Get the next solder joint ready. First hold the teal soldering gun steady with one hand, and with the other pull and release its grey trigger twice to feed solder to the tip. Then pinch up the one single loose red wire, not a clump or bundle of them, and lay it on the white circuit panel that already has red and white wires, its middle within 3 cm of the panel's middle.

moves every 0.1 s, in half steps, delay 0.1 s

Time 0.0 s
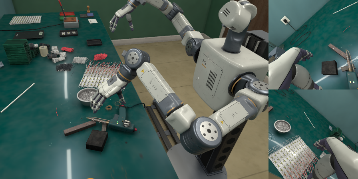C537 R486605535500600500404500472096t515488623i521606624m504606625r487607622l472604602e568593588 L480632401500600500596500528096t515512623i521394624m504394625r487393622l472396602e554618351

hold
Lm500502500
Li498500500m500519499r500511501l500502501
Li496500500m500544485r500542494l502524507
Li495500500m501554462r502563467l506554496
Lm502539457r503549448l507560468
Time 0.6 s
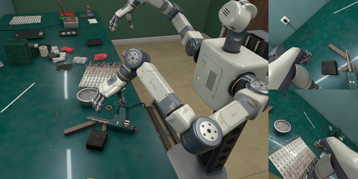C537 R486604535500600500404500472096t515488623i521606624m504606625r487607622l472604602e568593588 L480632401500600500596500528080t515512623i517394624m505440608r488439612l474425609e554618351

Li498500500m502516470l505537455
Lm501504488l501510466
Lm500501494l500500486
Lm500500496r500500495l500499494
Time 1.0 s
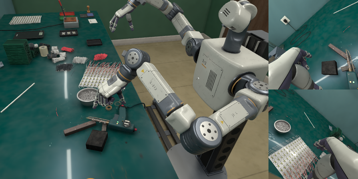C537 R486604535500600500404500472096t515488623i521606624m504606625r487607622l472604602e568593588 L480632401500600500596500528072t515512623i515395624m506456577r490460570l478462563e554618351

Rm500498500 Lm500500497
Ri498500500m500481499r500489501l500498501 Lr500500498
Ri496500500m500456485r500458494l502476507 Lr500500499
Ri495500500m502446462r502437467l506446496
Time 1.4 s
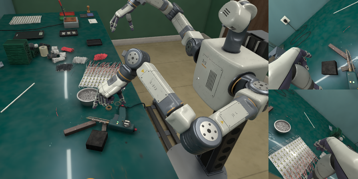C537 R486604535500600500404500472091t515488623i519605624m504582622r487588622l472597606e568593588 L480632401500600500596500528072t515512623i515394624m506456575r490460567l479461560e554618351

Rm502460457r503451448l507440468
Ri498500500m502484470l505463455
Rl501490466
Rm500499494l500500486
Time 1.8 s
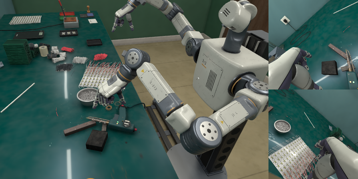C537 R486604535500600500404500472072t515488623i515605624m506544579r490540571l479538566e568593588 L480632401500600500596500528072t515512623i515394624m506456575r490460566l479461560e554618351

Rm500500496r500500498l500502495
Rm500500497r500501496l500501497
R500502496496502500500
R499504490490502499500r500500498
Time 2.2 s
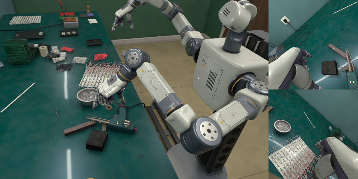C537 R486605535500600499404500473072t515488623i515606624m506544575r490540567l478539560e568593588 L480632401500600500596500528072t515512623i515394624m506456575r490460566l479461560e554618351

R496506484484504498500r500500499
R495506476478506498500e502510504
R494508468470508497500e500514504
R496506462463510496500e501520506
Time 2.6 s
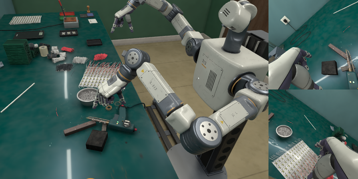C537 R486606530501599484403497477072t515488623i515606624m506544575r490540566l478539560e568595589 L480632401500600500596500528072t515512623i515394624m506456575r490460566l479461560e554618351

R495506456455512493500e499526506
R495504450449514490500e499528506
R494500444442516486500e495536507
R495492440436518483500e492538505
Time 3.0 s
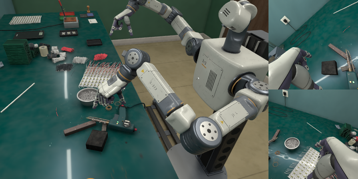C537 R485606519504588453401498487072t515488623i515606624m506544575r490540566l478539560e567600590 L480632401500600500596500528072t515512623i515394624m506456575r490460566l479461560e554618351

R495486434427518478500e491546505
R495480434422518472500e490544503
R493472436418518465500e486548502
R493464440413516459500e482550502
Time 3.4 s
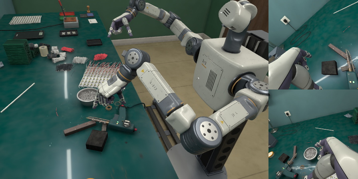C537 R484601505509551415401512497072t515488623i515606624m506544575r490540566l478539560e566609591 L480632401500600500596500528072t515512623i515394624m506456575r490460566l479461560e554618351

R492458445408514452500
R488452449405512444500e477556496
R483450458400510435500e475550491
R478452466400506429500e475548489
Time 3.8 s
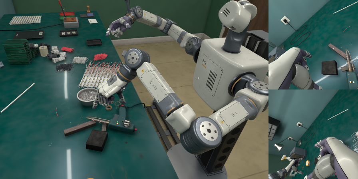C537 R482589494507486401411544487072t515488623i515606624m506544575r490540566l478539560e562619590 L480632401500600500596500528072t515512623i515394624m506456575r490460566l479461560e554618351

R473456473397502423500e468552483
R468464479398496419500e466550480
R462476484398490413500
R458488485399486407500
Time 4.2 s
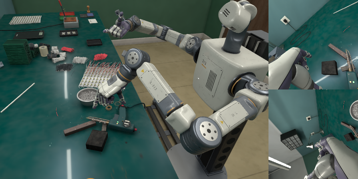C537 R475579491483427434444563446072t515488623i515606624m506544575r490540566l478539560e555629586 L480632401500600500596500528072t515512623i515394624m506456575r490460566l479461560e554618351

R454506483401482404500
R453520479401478402500
R455536473404476400500
R458548464408476399500e456528463
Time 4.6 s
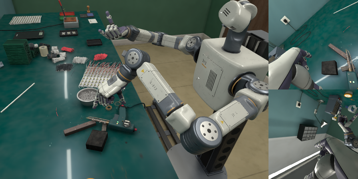C537 R464582489436426481490533406072t515488623i515606624m506544575r490540566l478539560e547638579 L480632401500600500596500528072t515512623i515394624m506456575r490460566l479461560e554618351

R463560456410476399500e456520463
R472570447411476401500e458516464
R481578442415478403500e460512462
R491582439419482402500e459508460
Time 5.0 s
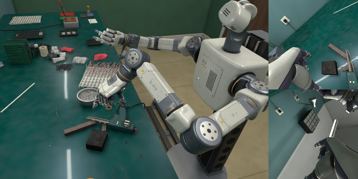C537 R456597479403478498508472404072t515488623i515606624m506544575r490540566l478539560e538641572 L480632401500600500596500528072t515512623i515394624m506456575r490460566l479461560e554618351

R501584436425486404500e462506462
R511582434429490407500e461500460
R521582433436494413500e464496462
R529578436442500416500e466496464
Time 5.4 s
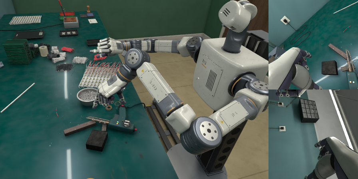C537 R458616466408537487483432429072t515488623i515606624m506544575r490540566l478539560e531642564 L480632401500600500596500528072t515512623i515394624m506456575r490460566l479461560e554618351

R536576440447504417500e468494463
R540572445451508421500e470492463
R545568449458512426500e470490465
R547564455464516432500e472490467
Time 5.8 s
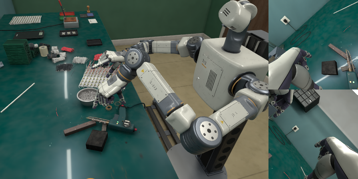C537 R467632454438573471442432455072t515488623i515606624m506544575r490540566l478539560e525641557 L480632401500600500596500528072t515512623i515394624m506456575r490460566l479461560e554618351

R548558462471518437500e474488467
R549554468476520442500e476486468
R547550475480522448500e479486470
R544544481485524453500e481488472
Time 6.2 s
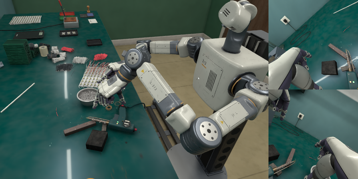C537 R478644447466586463414455475072t515488623i515606624m506544575r490540566l478539560e520639551 L480632401500600500596500528072t515512623i515394624m506456575r490460566l479461560e554618351

R541540487489524459500e481484474
R539534490492522465500e483486476
R534530494494520468500e486486481
R530524497495518474500e490492481
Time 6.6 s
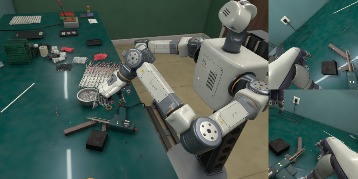C537 R486651445483590461403478492072t515488623i515606624m506544575r490540566l478539560e517636546 L480632401500600500596500528072t515512623i515394624m506456575r490460566l479461560e554618351

R524522499498518478500e490492483
R520516500498514484500e492492485
R516514500501512488500e493492489
R512510501501508492500e495496491
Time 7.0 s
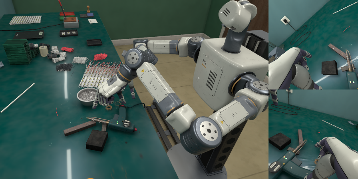C537 R491655445490592461401490502072t515488623i515606624m506544575r490540566l478539560e515635544 L480632401500600500596500528072t515512623i515394624m506456575r490460566l479461560e554618351

R506506499499506494500e497498492
R502502500
hold
hold
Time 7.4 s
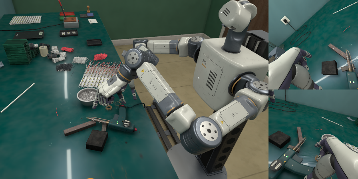C537 R492656445491592461400492505072t515488623i515606624m506544575r490540566l478539560e515634543 L480632401500600500596500528072t515512623i515394624m506456575r490460566l479461560e554618351

R500500500t500508502i500493502 L504506502498510502500t500492502i500507502
R500502498t500512502i500489502 L511510505496520502500t500488502i500511502
R500504498t500507501i500493501 L515516506496528504500t500488501i500513501
R500504498t500503500i500496500 L517518506497534506500t500490500i500511500
R500504498t500502500i500498500 L519522508495538507500t500491499i500510499
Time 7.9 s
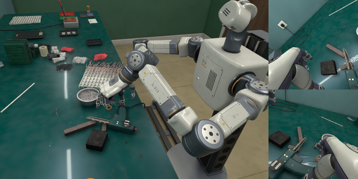C537 R492656444491592461400492505057t515498625i515596626m506544575r490540566l478539560e515635543 L482634402498600498599502514053t515500625i515408626m506456575r490460566l479461560e557621347

R500504498i500496500l501500499 L519522508495540507500t500490500i500504500
R500506498t500513501i500486501m500500497r500500498l501500498 L521522510495540507500t500496500i500505500
R500506498t500503500i500497500m500500499r500500499l501500500 L521522510495540507500t500496500i500504500
R500506498t500512500i500489500m500500498r500500498l500500499 L521522510495540507500t500495500i500508500m500500499l500500499
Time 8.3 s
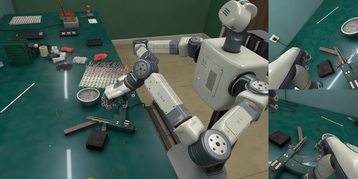C537 R491657444491592461400492505045t515505626i515586626m506544573r490540565l479539559e515635543 L485638403492600495599507487040t515490625i515416625m506456575r490460566l479461560e562626342

R500504498t500494499i500508499m500500502r500500501l500500501 L519524508495542507500t500498500i500501500l501500500
R500506498 L519522508495540507500t500492499i500509499m500500499r500499499l500500499
R500506498 L521522508495540507500t500501500i500498500m500500501r500499500l500500501
R500506498 L521522508495540507500m500500501
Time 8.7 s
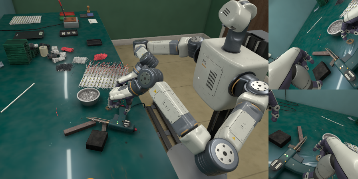C537 R491658444491592461400492505052t515502625i515592626m506544574r490540566l479539560e515636542 L489643405486599494591511460030t515484624i515424625m506456574r490460566l479461559e567630338

R500504498 L521524508495540507500
R500506498 L519522508495542507500
R500506498 L519522508495540507500l500500499
R500506498 L519522508495540507500
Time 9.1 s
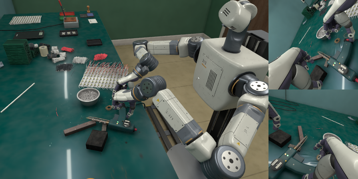C537 R491659443491592461400492505054t515500625i515594625m506544575r490540566l479539560e515637542 L493647406480598495576512436036t515488625i515419625m506456575r490459566l479461560e572633336

R500504498 L521524510495540507500e519510488
R500504498 L521522508495540507500
R500504498 L521522508495540507500
R500504498 L519524508495542507500
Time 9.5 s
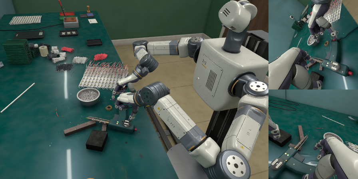C537 R491660443491592461400492505054t515500625i515594625m506544575r490540566l479539560e515637542 L497651408474597498555513417036t515488625i515419625m506456575r490459566l478461559e575636334

R500504498 L519524506495542507500
R498504498 L519522506495540507500
R498504498 L521522508495540507500
R500504498502498500500 L521524508493542507500
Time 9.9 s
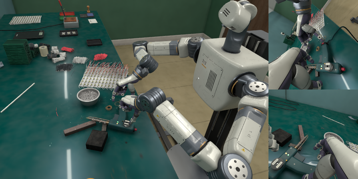C537 R491661442491592461400492505054t515500625i515594625m506544575r490540566l479539560e515638541 L500656410470595502529511405036t515488625i515419625m506456575r490459566l478461559e577639333

L519524508493542507500
R500502498500500500500 L519522508495540507500
R500504498 L519522508495540507500
L519522506494538505500
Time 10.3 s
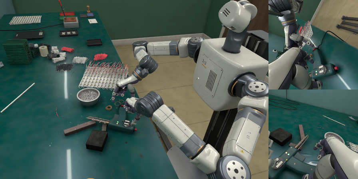C537 R491662442491592462400492505054t515500625i515594625m506544575r490540566l479539560e515638541 L504660412466594507501508400036t515488625i515419625m506456575r490459566l478461559e576642334

R500504500 L517520506494534505500
R498504500 L513516505496528504500
L511512505496524504500
R500502498 L506506503498514502500
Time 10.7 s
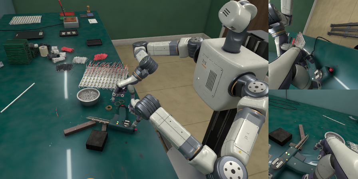C537 R491662442491592462400492505054t515500625i515594625m506544575r490540566l479539560e515638541 L507664413465593512479505402036t515488625i515419625m506456575r490459566l478461559e576643336

hold
hold
hold
R497516494 L494514501
R495532489500500498500e499508494 L486528504498500498500
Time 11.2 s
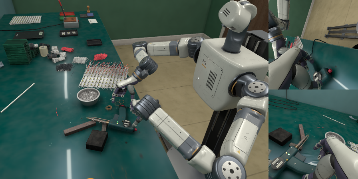C537 R491663442491592462400492505054t515500625i515594625m506544575r490540566l479539560e515639541 L508665413465593513475504403036t515488625i515419625m506456575r490459566l478461559e575644336

R494548481500498496500 L481542506498500496500
R491552477 L479546508e489510513
R495556476 L481548508
R496552478 L483544506
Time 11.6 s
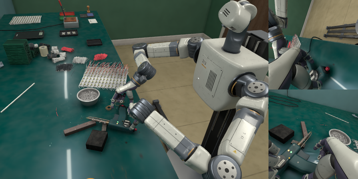C537 R490672438493592461400494504054t515500625i515594625m506544575r490540566l479539560e515643538 L504673415467594512475503403036t515488625i515419625m506456575r490459566l478461559e573646339

R498544480 L487538506
R496536484 L488532503
R497520492 L494518503
R500508498
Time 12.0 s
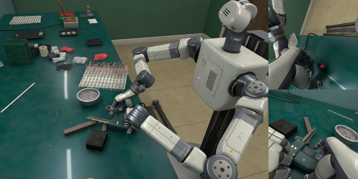C537 R489680434493592461400494504054t515500625i515594625m506544575r490540566l479539560e516647535 L502680415467593512475503403036t515488625i515419625m506456573r490459566l478461559e573649341

hold
hold
hold
Lm500500502
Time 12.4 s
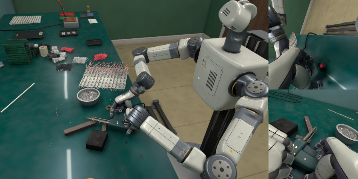C537 R489681434493592461400494504054t515500625i515594625m506544575r490540566l479539560e516647535 L502680416466593512475503403036t515488625i515419625m506457573r490459566l478461559e573649341

Lt500488500i500512500m500500501
hold
Lt500489500i500512500
Lt500500499i500502499
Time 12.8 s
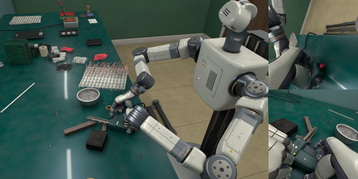C537 R489681434493592461400494504054t515500625i515594625m506544575r490540566l479539560e516647535 L502680416466593512475503403023t515480625i515427626m506457573r490459566l478461559e573649341

Lt500489497i501512497m500500499r500500499l501500499
Lt502477494i503523493m500500497r500500497l501500497
Lt503469490i504530489m500500497
Li504529490m500500497r500500497l501500497
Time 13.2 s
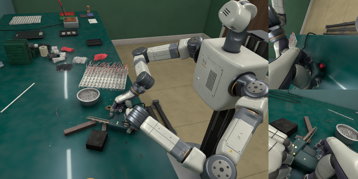C537 R489681434493592461400494504054t515500625i515594625m506544575r490540566l479539560e516647535 L502680416466593512475503403022t515479624i515429625m506457570r490459564l479461557e573649341

Lt503469491i505530490m500500497r500500497
Lm500500497l501499498
Lt502473492i503527491m500500497r500500497l500500498
Lt502471491i502529490m500500497l500500498
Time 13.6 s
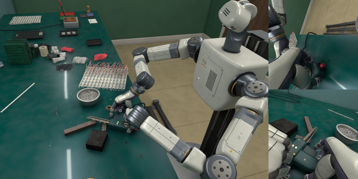C537 R489681434493592461400494504054t515500625i515594625m506544575r490540566l479539560e516647535 L502680416466593512475503403021t515479624i516429625m506457567r491460560l480461554e573649341

Lt503469490i504531489m500500497r499500497l500500498
Lm500499498l500499498
Lt503474492i503527491m500499498r500499498
L502504498500500498500t501471491i498529489l500499499
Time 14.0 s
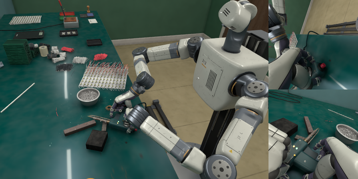C537 R489681434493592461400494504054t515500625i515594625m506544575r490540566l479539560e516647535 L501680416466593512475503403021t516479624i521429626m506456563r490459557l479460552e573649341

Rt500503500i500496500 Lt502470490i498531488m500499499r500499499l500499499
Rt500511500i500488500 Lt504471491i501529490r499499499
Rt500511500i500488500 Ll500499499
Rt500511500i500488500 Lt506469490i505530489r500499499l500499500
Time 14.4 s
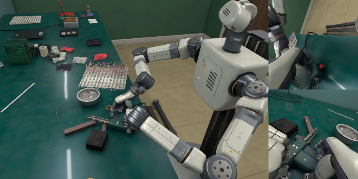C537 R489681434493592461400494504041t515509625i515585625m506544575r490540566l479539560e516647535 L502680415467594512475504403022t514479624i514429625m506455562r490458556l478459551e573649341

Rt500510500i500501500 Lr500499499
Rt500501500i500498500
Rt501508499i501488499m500500498r500500498l500500498
Rt501516498i502476498m500500497r500500497
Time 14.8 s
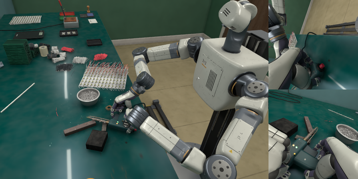C537 R489681434493592461400494504037t515512625i515584625m506544574r490540566l479539559e516647535 L502680416467594512475503403022t514479624i514429625m506455562r490457556l478458551e573649341

Rt501521497i502476497m500500497l501500497
Rt501525495i501478495m500500497r500500497
Rt502526495i501479495m500500497r500500497l501501497
Rm500500497r500500497
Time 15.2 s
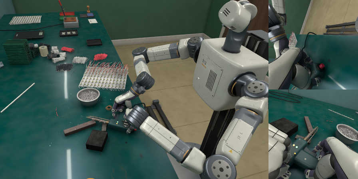C537 R489681434493592461400494504030t515515624i515576625m506544570r490540562l479539556e516647535 L501680416467594512475504403022t514479624i514429625m506455562r490457556l478458551e573649341

Rm500500497r500500497l500500498
Rm500500497r500500497l500500498
hold
Rt501516498i501487498
Rt500503500i500498500m500500501r500500501l500500501
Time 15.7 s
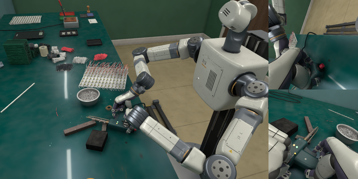C537 R489681434493592461400494504030t515515624i515576625m506544566r491540558l479540553e516647535 L501680416467594512475504403022t514479624i514429625m506455562r490457556l478458551e573649341

Rt500498500i500502500
Rt500497500i500503500
Rt500494500i500505500m500500502r500500502l500500501
Rt500490500i501509500m500500504l500499503
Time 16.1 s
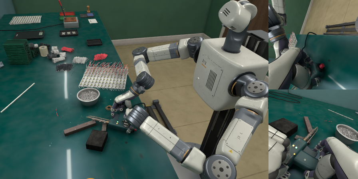C537 R489681434493592461400494504039t515510625i515584625m506544568r491540560l479540554e516647535 L502680416467594512475503403022t514479624i514429625m506455562r490457556l478458551e573649341

Ri501508500m500500505r500500502l500499504
Rt500497500m500500504r500500502l500499504
Ri499500500m500500503l500500502
Rr499500502l501500502
Rt500501500i500498500r499500502
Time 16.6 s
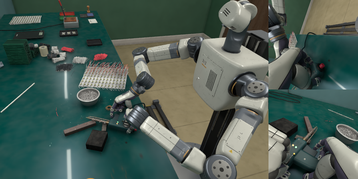C537 R489681434493592461400494504049t515503625i515590626m506544574r490540563l479539559e516647535 L502680415467594512475503403022t515479624i514429625m506455562r490457556l478458551e573649341

Rr500500502
Ri500499500r500500502
Rt500502500i500497500
Rt500510500i500489500
Rt500510500i500489500
Rt500510500i500502500
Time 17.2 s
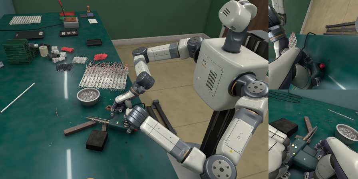C537 R489681434493592461400494504038t515511625i515584626m506544574r490540566l479539560e516647535 L502680415467594512475503403022t515479624i514429625m506455562r490457556l478458551e573649341

Rt500499500i500501500
Rt500504499i501491499l500500499
Rt501512498i502479498m500500497r500500497l500500498
Rt501522497i502475497l501500497
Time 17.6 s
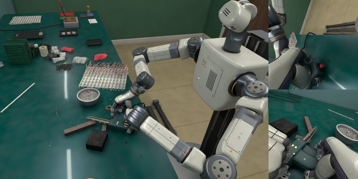C537 R489681434493592461400494504034t515513624i515581625m506544573r490540565l479539559e516647535 L502680415467594512475503403022t515479624i514429625m506455562r490457556l478458551e573649341

Rt501521497i501481498m500500497r500500497
Rt502526495i501480496m500500497r500500497l501501497
Rt502526494m500500497r500500497
Ri502478495m500500497r500500497l500500498
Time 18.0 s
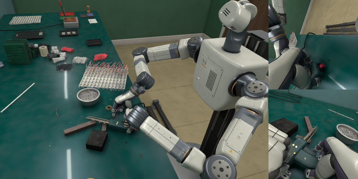C537 R489681434493592461400494504029t515517624i515577625m506544569r490540561l479540555e516647535 L501680416467594512475503403022t515479624i514429625m506455562r490457556l478458551e573649341

Rt503524495m500500497r500501497l500500498
hold
Rt501514498i501487498r500500499
Rt500503500i500498500m500500501r500499501l500500501
Rt500498500i500502500m500500502
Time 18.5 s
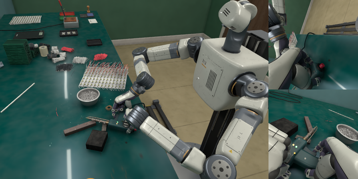C537 R489681434493592461400494504030t515516625i515577625m506544566r490540559l479540554e516647535 L501680416467594512475504403022t515479624i514429625m506455562r490457556l478458551e573649341

Rt500497500i500504500r500500501
Rt500494500i500505500m500500502r500500502l501500501
Rt500490500i501508500m500500504r500501504l501499502
Rt500490500i501507500m500500505l500500504
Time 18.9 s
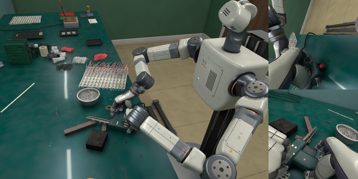C537 R489681434493592461400494504043t515508625i514587625m506544569r491540561l479539555e516647535 L502680415467594512475503403022t515479624i514429625m506455562r490457556l478458551e573649341

Rt500496500m500500504r499501503
Ri500500499r500500502l500500502
Ri500498500m500500501r500500502l500500501
Rm500500501l500500501 Lt503471491i505529490r500499500
Lt502479495i503521495
Rr500500501 Lt502486497i503514497r500499499
